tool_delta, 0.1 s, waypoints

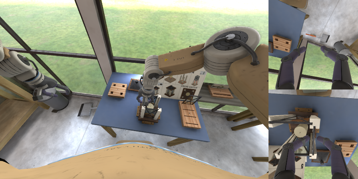R 68 534 294, -3 100 2, -99 -3 14, 21, tips 0 -19 146, 0 18 146. L -409 417 279, -5 99 16, -96 0 -29, 42, tips 0 30 146, 0 -29 147. Base. Camera 709, 0 80 60, 100 0 0

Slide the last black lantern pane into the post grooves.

R500500500499501500500t500499500 L500500500499501499500t500500500i500500500 B500500500
